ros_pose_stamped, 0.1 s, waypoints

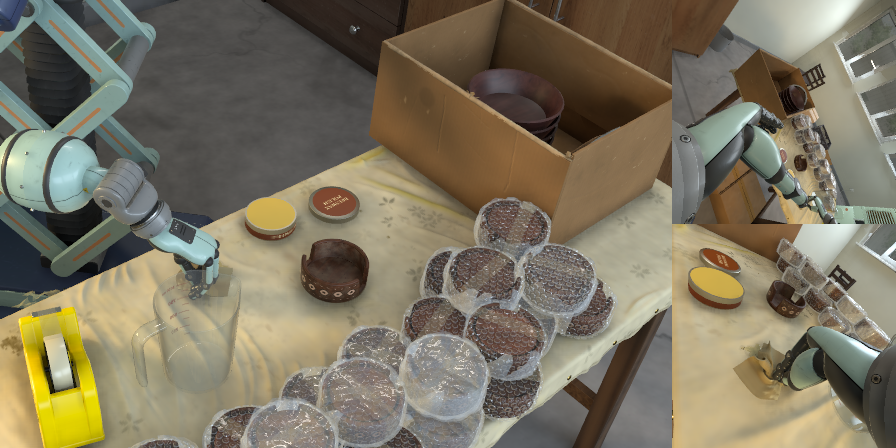R 423 -606 16, 3 0 -100, 100 -4 3, 0, tips 14 48 123, 24 45 124, 4 47 125, -13 47 122. L 442 46 363, 5 -99 -12, -92 -10 39, 96, tips 15 12 123, 21 -106 124, 4 -106 125, -13 -107 122. Camera 630 -1626 1061, 0 75 -66, 99 7 9
right_pose: {position: {x: 0.4235, y: -0.6061, z: 0.0157}, orientation: {x: 0.721, y: 0.693, z: 0.010, w: 0.008}}
right_gripper: {position: 0.0000}
right_thumb: {thumb_x: 0.0142, thumb_y: 0.0477, thumb_z: 0.1226}
right_index: {index_x: 0.0237, index_y: 0.0452, index_z: 0.1240}
right_middle: {middle_x: 0.0037, middle_y: 0.0469, middle_z: 0.1248}
right_ring: {ring_x: -0.0129, ring_y: 0.0471, ring_z: 0.1218}
left_pose: {position: {x: 0.4415, y: 0.0457, z: 0.3634}, orientation: {x: 0.636, y: -0.398, z: 0.379, w: 0.542}}
left_gripper: {position: 0.0960}
left_thumb: {thumb_x: 0.0150, thumb_y: 0.0119, thumb_z: 0.1231}
left_index: {index_x: 0.0211, index_y: -0.1056, index_z: 0.1242}
left_middle: {middle_x: 0.0040, middle_y: -0.1062, middle_z: 0.1253}
left_ring: {ring_x: -0.0126, ring_y: -0.1069, ring_z: 0.1215}

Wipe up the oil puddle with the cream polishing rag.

right_pose: {position: {x: 0.4232, y: -0.6060, z: 0.0209}, orientation: {x: 0.716, y: 0.698, z: 0.007, w: 0.007}}
right_thumb: {thumb_x: 0.0210, thumb_y: 0.0825, thumb_z: 0.1004}
right_index: {index_x: 0.0177, index_y: 0.0262, index_z: 0.1130}
right_middle: {middle_x: 0.0056, middle_y: 0.0349, middle_z: 0.1176}
right_ring: {ring_x: -0.0128, ring_y: 0.0479, ring_z: 0.1217}
left_pose: {position: {x: 0.4416, y: 0.0455, z: 0.3638}, orientation: {x: 0.636, y: -0.398, z: 0.379, w: 0.542}}
